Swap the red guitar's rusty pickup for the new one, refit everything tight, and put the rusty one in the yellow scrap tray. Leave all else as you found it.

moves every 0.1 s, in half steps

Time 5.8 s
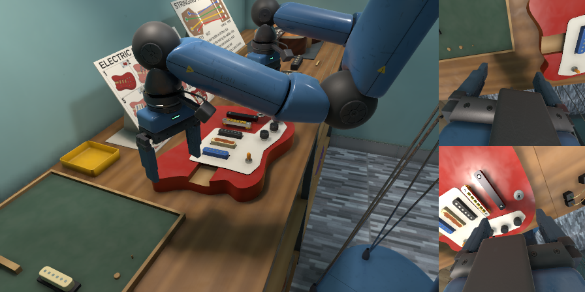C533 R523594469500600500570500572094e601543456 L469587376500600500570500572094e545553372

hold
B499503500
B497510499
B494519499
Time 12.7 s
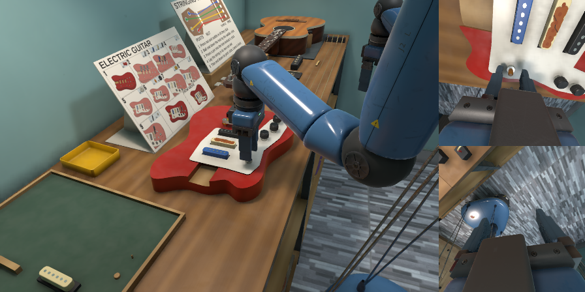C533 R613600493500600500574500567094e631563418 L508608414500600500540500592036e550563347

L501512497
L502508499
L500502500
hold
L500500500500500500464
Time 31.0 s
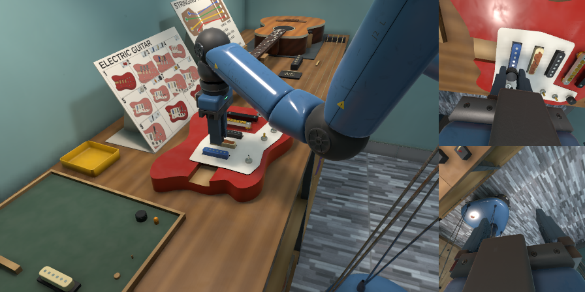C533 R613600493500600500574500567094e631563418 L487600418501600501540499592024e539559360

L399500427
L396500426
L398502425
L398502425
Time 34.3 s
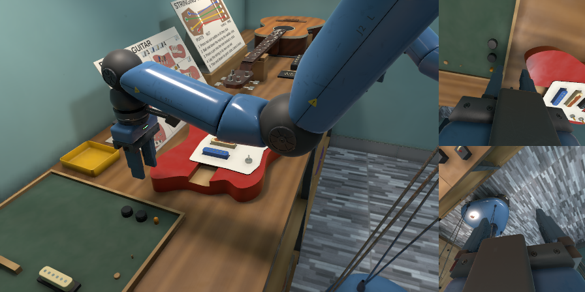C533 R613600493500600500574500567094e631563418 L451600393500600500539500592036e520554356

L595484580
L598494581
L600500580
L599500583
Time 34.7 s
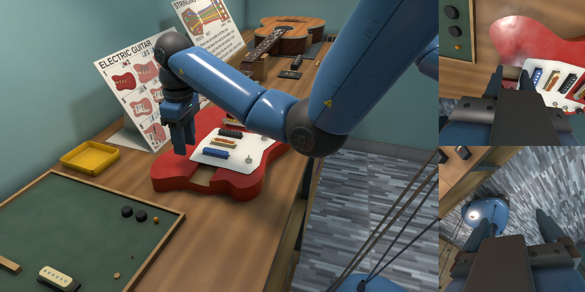C533 R613600493500600500574500567094e631563418 L472599411500600500539500592036e530557359

L601502582
L600500580
L598500581
L599502583
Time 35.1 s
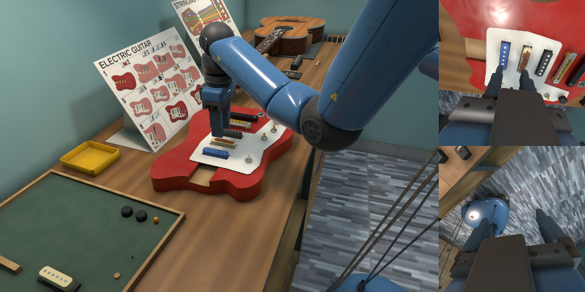C533 R613600493500600500574500567094e631563418 L491599427500600500540500592036e537558364

L599502583
L600500580
L598500581
L598500581
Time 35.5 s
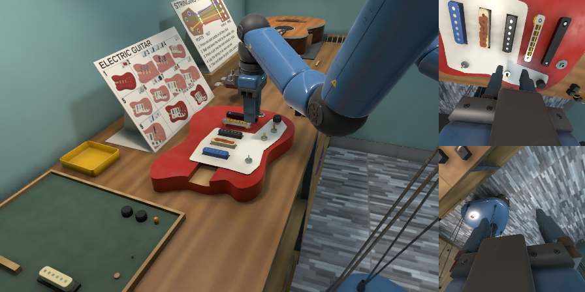C533 R613600493500600500574500567094e631563418 L515599447500600500539500592036e542556372

L595500580
L588504572
L565512553
L539516532
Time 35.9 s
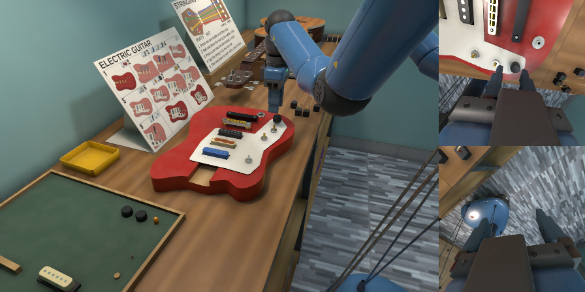C533 R613600493500600500574500567094e631563418 L532601460500600500540500592036e547552382

L517510515
L505504502
hold
L500500500
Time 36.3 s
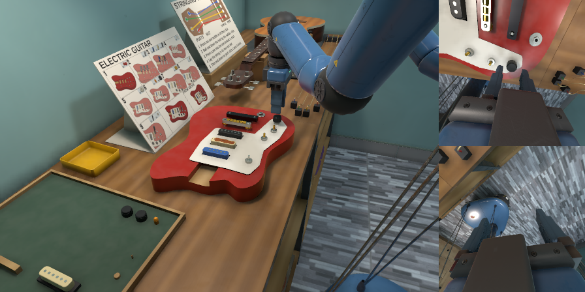C533 R613599493500600500574500567094e631563418 L533602461500600500539500592036e548551383

L500502500
L500514500
L500526500
L500530500
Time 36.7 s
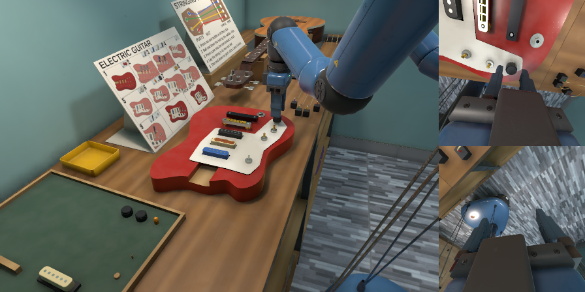C533 R613600493500600500574500567094e631563418 L533606461500600500540500592036e548551383

L500528500
L499522498
L499516498
L500508500
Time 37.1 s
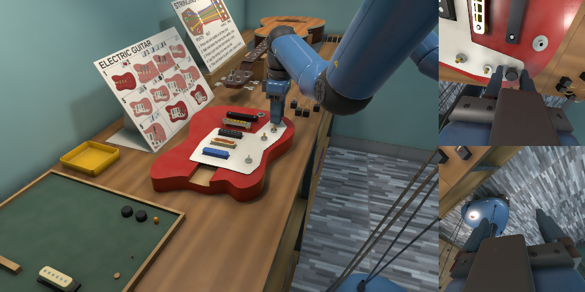C533 R613600493500600500574500567094e631563418 L533610461500600500540500592036e548552383

hold
hold
L502498499500500500464
hold
L500500500
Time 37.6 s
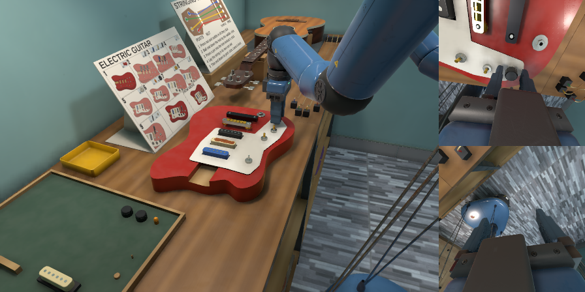C533 R613600493500600500574500567094e631563418 L533610461500600500540500592036e548552383

hold
hold
hold
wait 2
L500492500
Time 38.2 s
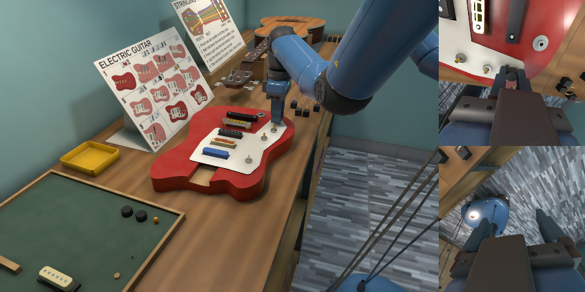C533 R613600493500600500574500567094e631563418 L533610461500600500540500592024e548552383

L500484500
L500472500
L496464495
L477466470
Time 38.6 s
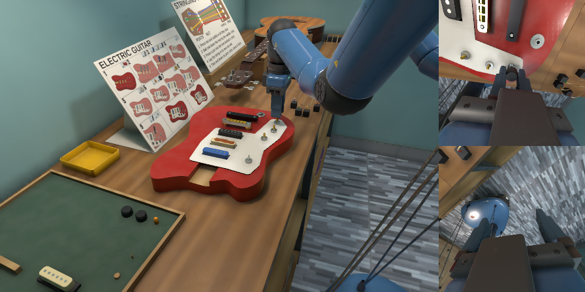C533 R613600493500600500574500567094e631563418 L533605461500600501540499592024e548552382

L453474444
L435484421
L423492408
L419496403
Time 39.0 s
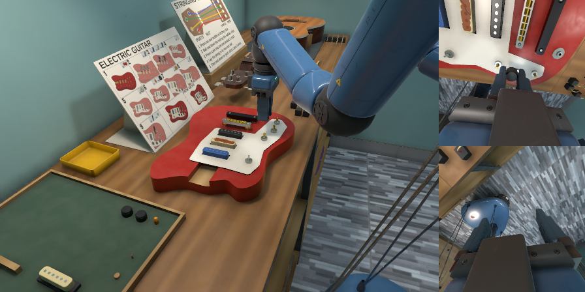C533 R613600493500600500574500567094e631563418 L522601448500600501540499592024e545557370

L419498403
L419500403
L419502402
L419502402
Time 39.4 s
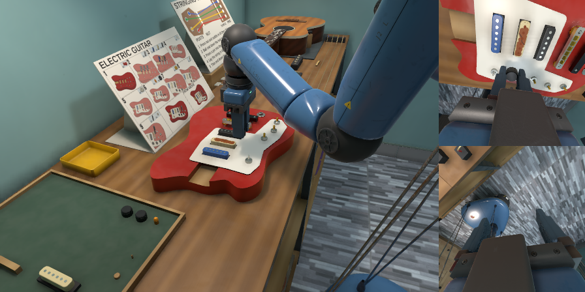C533 R613600493500600500574500567094e631563418 L502600424501600501540499592024e543560358

L419502403
L417500404
L417500402
L419500402
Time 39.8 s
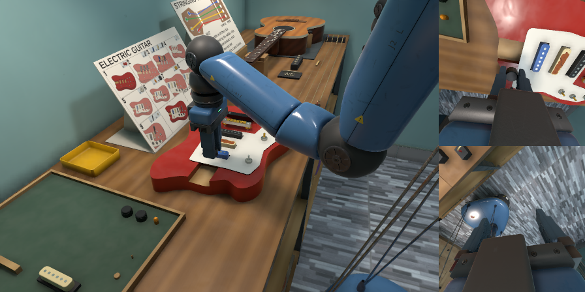C533 R613600493500600500574500567094e631563418 L486600405501600501540499592024e541561351

L419502402
L417502402
L417504404
L420516405
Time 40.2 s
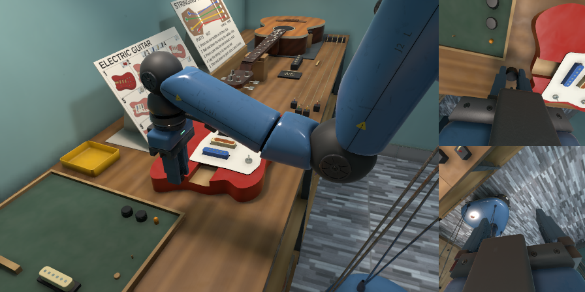C533 R613600493500600500574500567094e631563418 L466601381501600501540499592024e536561348

L422532409
L432558420
L446578436
L467578462
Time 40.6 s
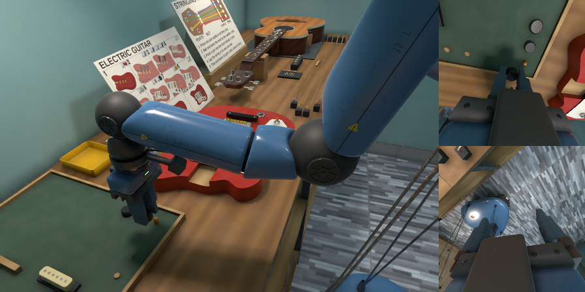C533 R613599493500600500574500567094e631563418 L452613364501600501540499592024e529559345

L485564485
L497544497
L500524500
L502510499
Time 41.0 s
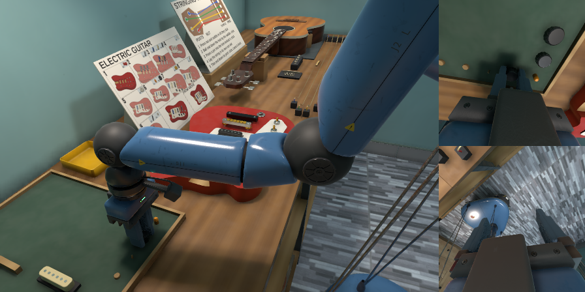C533 R613600493500600500574500567094e631563418 L450623362500600500540500592024e527559345

L502504499
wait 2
L500504500500500500514
L500504500500500500512
hold
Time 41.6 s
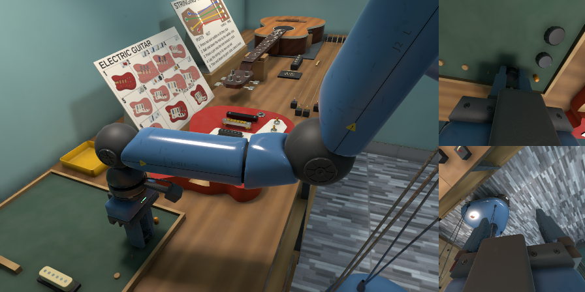C533 R613600493500600500574500567094e631563418 L450623362500600500540500592024e527559345

hold
hold
hold
hold
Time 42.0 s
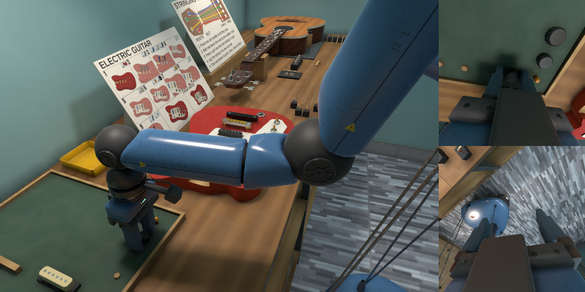C533 R613600493500600500574500567094e631563418 L450624362500600500540500592036e527559345

hold
L502488499
L502472499500500500491
L504452505500504500500
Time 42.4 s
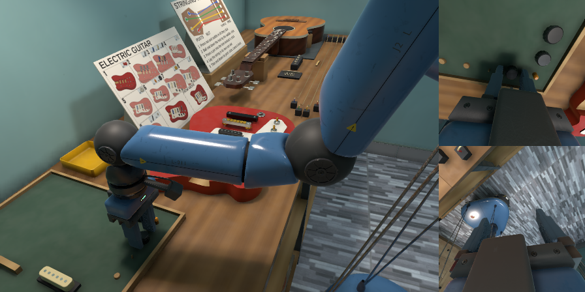C533 R613600493500600500574500567094e631563418 L450621362500600500540500592036e528559344

L510436513500510500500
L526426532500528500500
L545426553500548500500
L562442572499572498500
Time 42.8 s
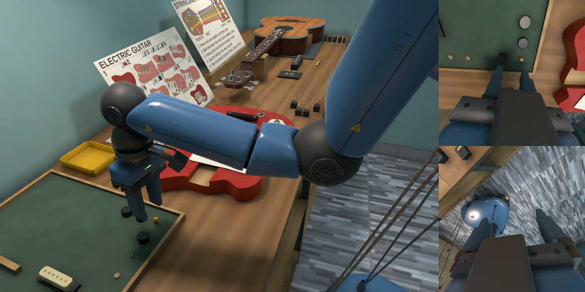C533 R613599493500600500574500567094e631563418 L456605369499600500558500581036e531560346

L571464583499590498500
L574482591500602500500
L577494592499608498500
L577500592499610498500
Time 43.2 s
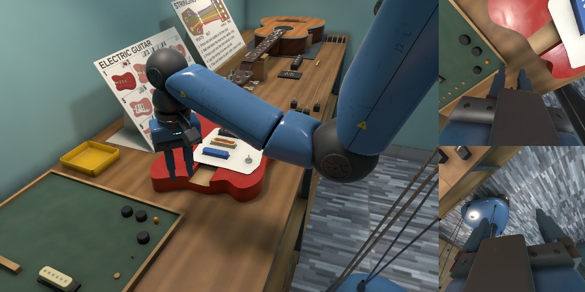C533 R613600493500600500574500567094e631563418 L472600388499600499598501520027e538561349

L576502590502610499500
L576500590502610499500
L577500592501610497500
L577500592501612497500
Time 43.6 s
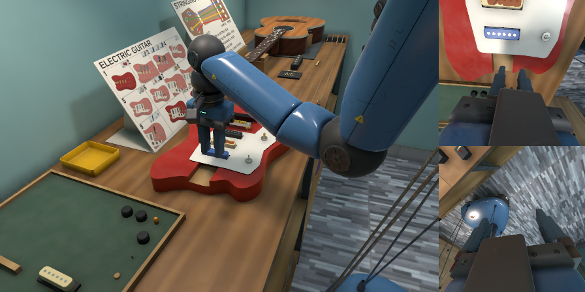C533 R613599493500600500574500567094e631563418 L486600405500600500586500449027e542561353

L577500592502610499500
L577500592502610499500
L577500592500610500500
L577500592500610500500
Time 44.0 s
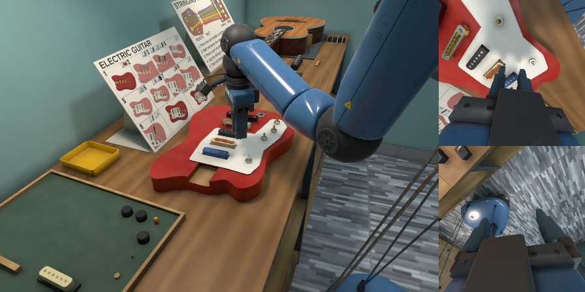C533 R613600493500600500574500567094e631563418 L503600425500600500520500402027e543560361

L577500592502610499500
L577500592502608499500
L577500592501606497500
L572502587501592497500
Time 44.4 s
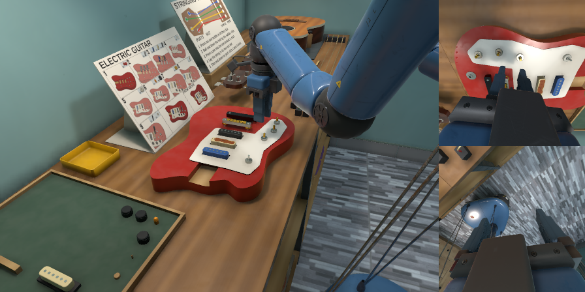C533 R613600493500600500574500567094e631563418 L522600448500600499433499426027e545556373

L567504579502576499500
L550510558502552499500
L530516535502530499500
L511512517502514499500
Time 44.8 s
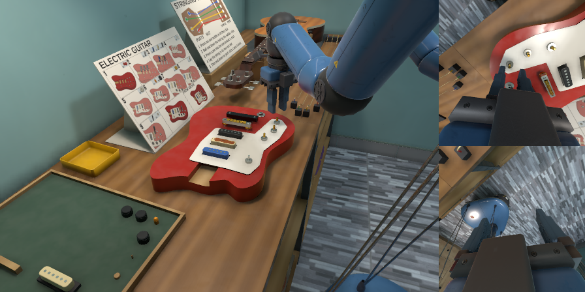C533 R613600493500600500574500567094e631563418 L533602461500600499409500459027e548551383

hold
hold
hold
L500516500
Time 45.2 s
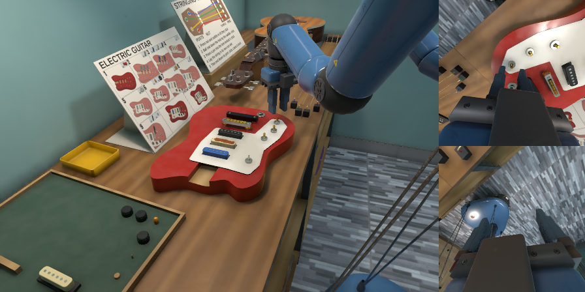C533 R613600493500600500574500567094e631563418 L533603461500600500408500461027e548551383

L502532499
L502536499500502500500
L500532500
L500526500
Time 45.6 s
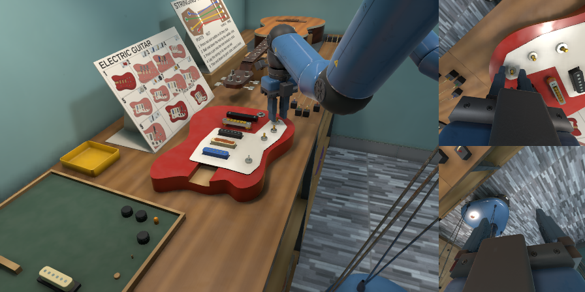C533 R613600493500600500574500567094e631563418 L533610461500600500408500462027e548551383

L500520500
L500510500
hold
hold
L499498498500500500473
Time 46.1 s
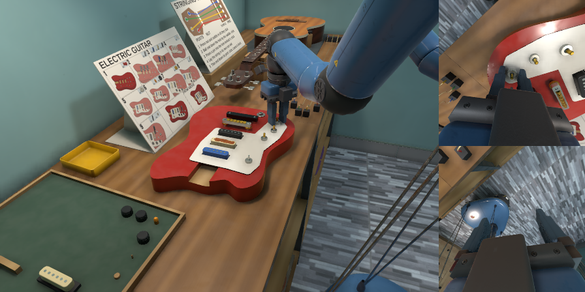C533 R613600493500600500574500567094e631563418 L533613461500600500408500462027e548551383

hold
L500500500
hold
hold
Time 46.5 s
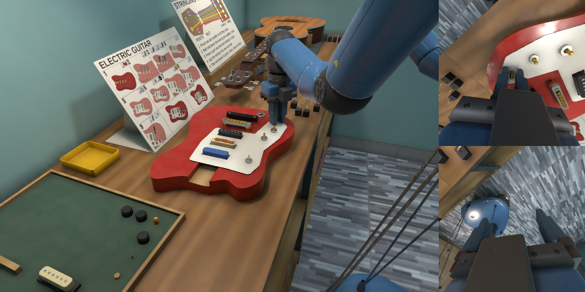C533 R613600493500600500574500567094e631563418 L533613461500600500408500462017e548551383

hold
hold
hold
L500498500500452500500
L500498500500406500500
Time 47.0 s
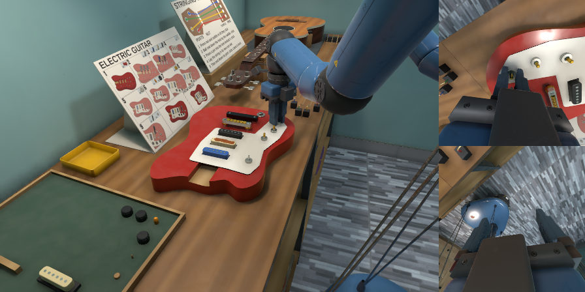C533 R613600493500600500574500567094e631563418 L533613461500600500420500440017e548551383

L500500500500392500500
L500500500500392500500
L502500499500392500500
L502500499500392500500
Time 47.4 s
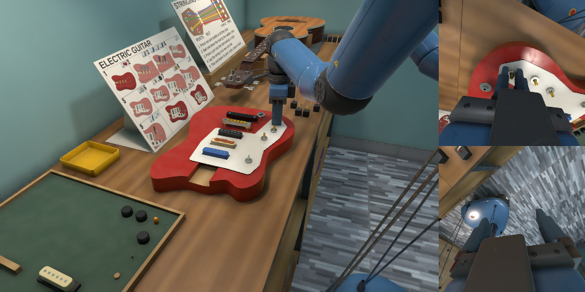C533 R613599493500600500574500567094e631563418 L533613461500600500490500400016e548552383

L502500499500392500500
L503500501500390500500
L501500502499390498500
L501500502499392498500
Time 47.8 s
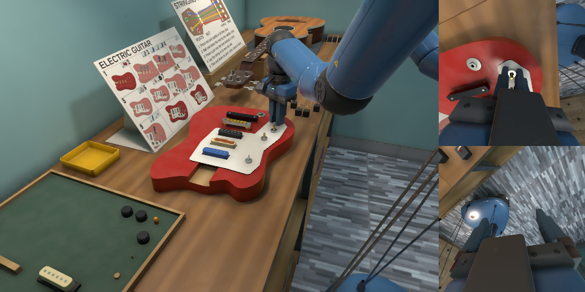C533 R613599493500600500574500567094e631563418 L533613461500600500560500420016e548552383

L501500502500392500500
L501500502500390500500
L501500502500390500500
L501500502500392500500
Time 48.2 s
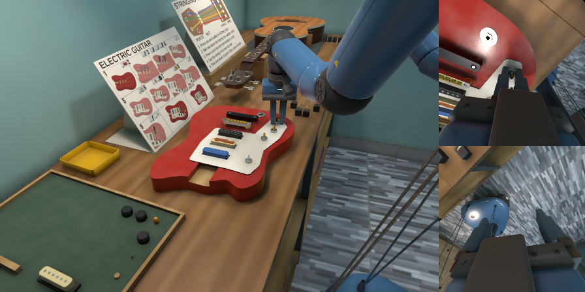C533 R613599493500600500574500567094e631563418 L533613461500600500600500501016e548552383

L501500502500392500500
L499500503500390500500
L499500503500390500500
L499500503500392500500
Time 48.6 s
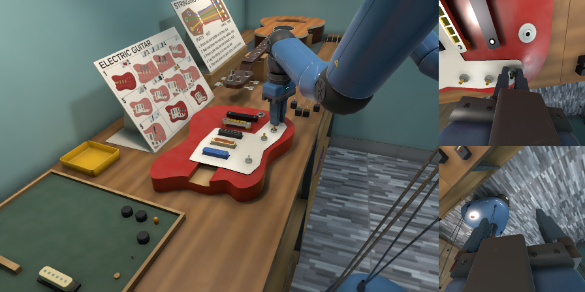C533 R613599493500600500574500567094e631563418 L533613461500600499574500568016e548551383

L499500503500392500500
L499500503501390502500
L498500501501390502500
L498500501500392500500
